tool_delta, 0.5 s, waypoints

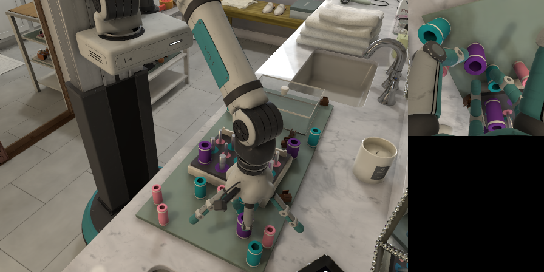R 94 590 458, 0 100 0, 9 0 100, 44, tips 0 -30 146, 113 -37 129, 18 24 146, -18 24 147, -112 -36 130. Base. Camera 672, 0 62 78, 100 0 0

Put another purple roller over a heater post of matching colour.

R499500524500500503487t500508500i500500500m495493500r505493500l498499498
